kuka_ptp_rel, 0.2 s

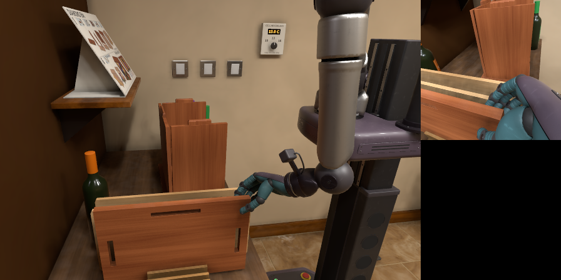R joints -49 58 9 119 99 -65 53, 396 155 226, 70 0 -72, 6 -100 6, 31, tips 15 24 124, 21 69 125, 4 70 125, -12 70 122, -27 73 109. Torso joints 845. Base. Camera 583 721 631, -17 -92 -37, -99 17 2

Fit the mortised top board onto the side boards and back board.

PTP_REL {A1 0.03, A2 -0.08, A3 -0.04, A4 0.10, A5 -0.04, A6 0.05, A7 0.01}
GRIP(21.8)
SET_thumb({thumb_x 0.0, thumb_y 2.4, thumb_z 0.0})
SET_index({index_x 0.0, index_y -2.0, index_z 0.0})
SET_middle({middle_x 0.0, middle_y -2.0, middle_z 0.0})
SET_ring({ring_x 0.0, ring_y -2.5, ring_z 0.0})
SET_little({little_x 0.0, little_y -2.4, little_z 0.0})
